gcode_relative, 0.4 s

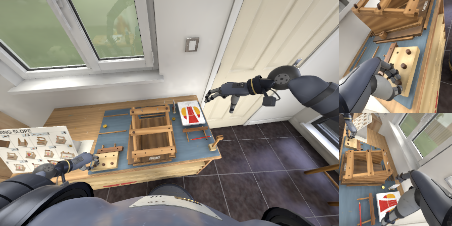R 494 -182 1171, 5 13 -99, 37 92 14, 96, tips 15 -12 123, 24 106 124, 7 107 125, -10 40 66, -22 39 60. L 245 473 835, 0 0 -100, -86 52 0, 12, tips 15 -32 124, 24 -60 125, 6 -57 125, -10 -40 66, -21 -39 60. Base. Head 6 52. Camera 125 8 1559, 61 6 -79, 11 -99 0

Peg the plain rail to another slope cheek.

T2 G91 G1 X1.9 Y-1.6 Z32.4 A0.0 B0.0 C0.0 S0.0
T2 M100 (thumb) 0.0 -1.2 0.0
T2 M100 (index) 0.2 0.8 -0.7
T2 M100 (middle) 0.0 0.4 -0.6
